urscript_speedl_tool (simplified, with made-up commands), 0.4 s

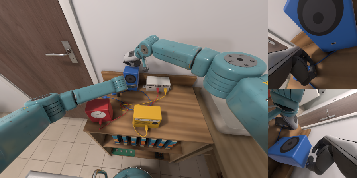R -5 380 527, 17 87 46, -94 1 33, 5, tips 18 33 107, 18 62 108, 6 44 74. L -114 547 432, -3 100 -2, 50 0 -87, 0, tips 16 -39 105, 19 -53 108, 6 -44 63. Base. Head 6 49. Camera 544, 0 75 66, 100 0 0

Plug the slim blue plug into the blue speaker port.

right: speedl(in_tool([0.010, 0.003, 0.020, 0.00, 0.00, 0.00]), a=5)
right: rq_move(241)
right: set_thumb([0.000, 0.000, 0.000])
right: set_index([0.000, 0.000, 0.000])
right: set_middle([0.000, 0.000, 0.000])
left: speedl(in_tool([0.004, 0.013, -0.028, 0.00, 0.00, 0.00]), a=5)
left: rq_move(255)
left: set_thumb([0.000, 0.000, 0.000])
left: set_index([0.000, 0.000, 0.000])
left: set_middle([0.000, 0.000, 0.000])
set_base([0.000, 0.000, 0.000])
set_head([0.00, 0.00])
